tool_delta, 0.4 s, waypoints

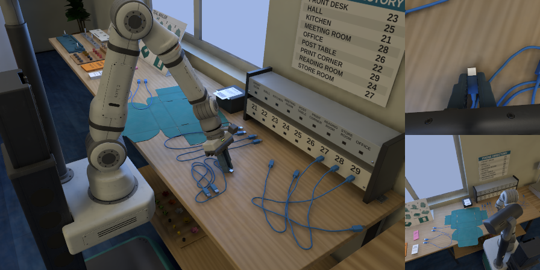R 88 729 915, 35 90 -25, -57 -1 -82, 14. Base. Camera 745, 0 55 84, 100 0 0

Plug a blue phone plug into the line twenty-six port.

R521496510504500494486 B500500500
